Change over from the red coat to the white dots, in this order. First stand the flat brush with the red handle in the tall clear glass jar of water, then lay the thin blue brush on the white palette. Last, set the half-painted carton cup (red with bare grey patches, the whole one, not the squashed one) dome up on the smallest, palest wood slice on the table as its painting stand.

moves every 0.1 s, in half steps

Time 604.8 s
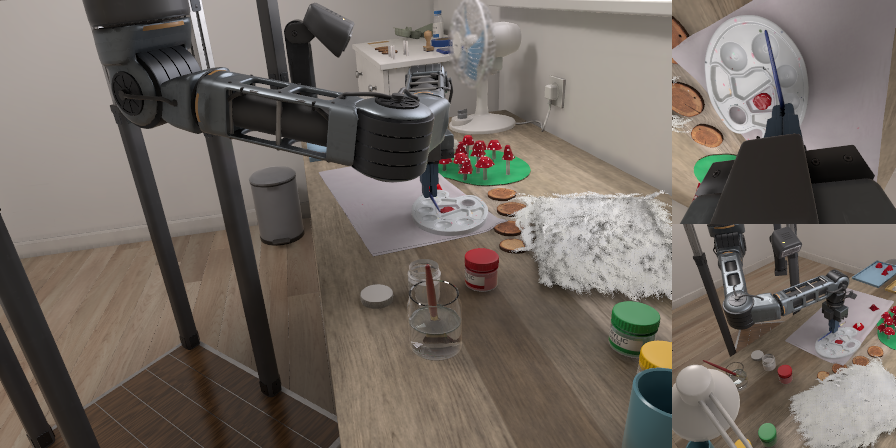C525 R544604501500600500400500496005e518545415

hold
hold
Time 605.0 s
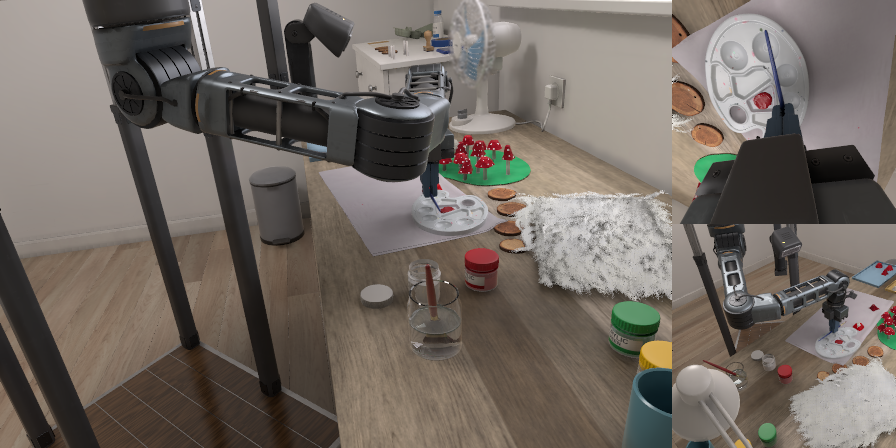C525 R544604501500600500400500496005e518545415

hold
hold
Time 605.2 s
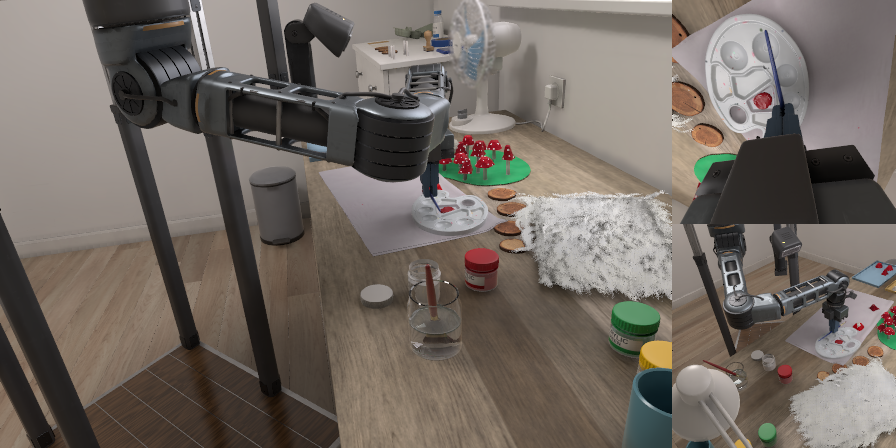C525 R544604501500600500400500496005e518545415

R498496497
hold
